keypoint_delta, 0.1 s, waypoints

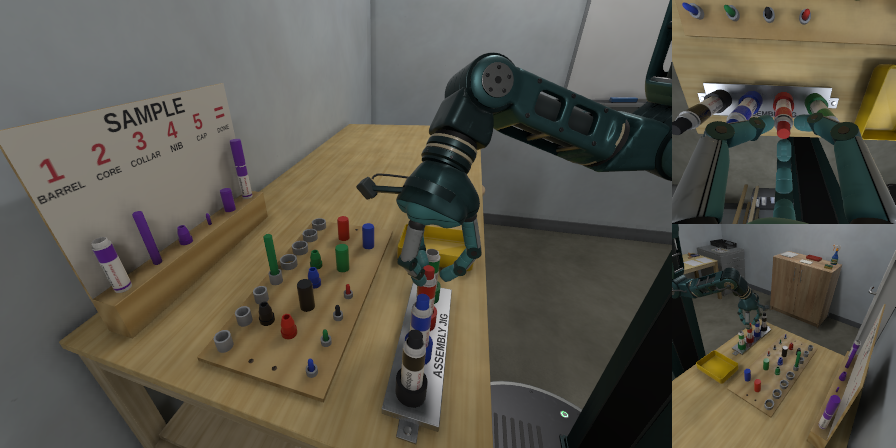R 117 294 366, 0 100 0, 75 0 67, 29, tips 0 -22 152, 20 11 152, -20 11 152. Base. Camera 406, -3 50 87, 100 6 0

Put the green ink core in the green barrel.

R500490500503500503497500497t500500500i500500500m500500500 B500500500
